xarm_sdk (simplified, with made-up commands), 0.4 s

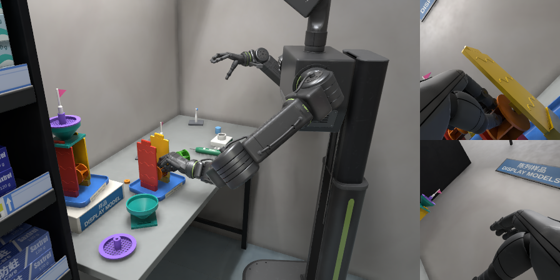R 351 -373 357, 69 32 -65, 59 27 76, 81, tips 13 -10 103, 18 89 104, 3 90 105, -11 90 102, -24 88 86. L 546 42 88, 78 -22 -59, -53 28 -80, 0, tips 12 -31 105, 20 -43 106, 5 -44 105, -9 -35 48, -18 -34 44. Base. Camera 325 1114 675, 4 -91 -40, -100 -5 1
right.set_servo_cartesian([351.5, -372.8, 357.1, 130.2, -0.2, 115.0])
right.set_gripper_position(850)
right.move_thumb(12.5, -10.4, 103.3)
right.move_index(17.7, 89.0, 104.3)
right.move_middle(3.3, 89.6, 105.3)
right.move_ring(-10.5, 89.9, 102.2)
right.move_little(-23.7, 87.9, 85.7)
left.set_servo_cartesian([546.4, 41.6, 88.2, -126.3, 6.2, -110.0])
left.set_gripper_position(0)
left.move_thumb(12.0, -30.9, 104.8)
left.move_index(20.4, -42.7, 105.7)
left.move_middle(4.6, -44.0, 105.5)
left.move_ring(-8.8, -35.2, 48.2)
left.move_little(-18.2, -34.1, 44.0)
base.move(0.0, 0.0, 0.0)

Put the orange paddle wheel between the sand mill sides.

right.set_servo_cartesian([351.5, -372.7, 357.1, 130.3, -0.2, 115.0])
right.move_ring(-10.6, 89.9, 102.2)
left.set_servo_cartesian([546.3, 41.1, 87.6, -126.3, 6.2, -110.0])
left.set_gripper_position(98)
left.move_thumb(12.1, -26.2, 104.7)
left.move_index(19.6, -48.5, 105.3)
left.move_middle(4.6, -51.7, 105.3)
left.move_ring(-8.8, -34.2, 50.2)
left.move_little(-18.2, -34.1, 45.0)
base.move(0.0, -0.1, 0.0)
